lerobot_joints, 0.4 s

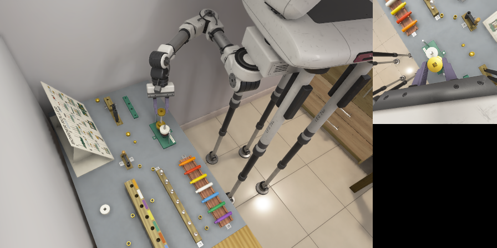R joints 89 95 -86 133 -67 71 -42, 575 -40 162, 5 42 -91, 99 -11 0, 36. Torso joints 579. Base. Camera 761 652 1056, -25 -54 -81, -95 29 10
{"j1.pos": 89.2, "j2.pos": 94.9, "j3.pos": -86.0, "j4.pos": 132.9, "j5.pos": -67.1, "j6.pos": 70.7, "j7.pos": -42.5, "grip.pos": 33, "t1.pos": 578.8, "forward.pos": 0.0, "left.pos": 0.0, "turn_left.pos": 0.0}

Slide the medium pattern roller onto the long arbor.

{"j1.pos": 89.2, "j2.pos": 94.6, "j3.pos": -86.8, "j4.pos": 133.0, "j5.pos": -67.9, "j6.pos": 70.2, "j7.pos": -42.4, "grip.pos": 0, "t1.pos": 578.8, "forward.pos": 0.0, "left.pos": 0.0, "turn_left.pos": 0.0}
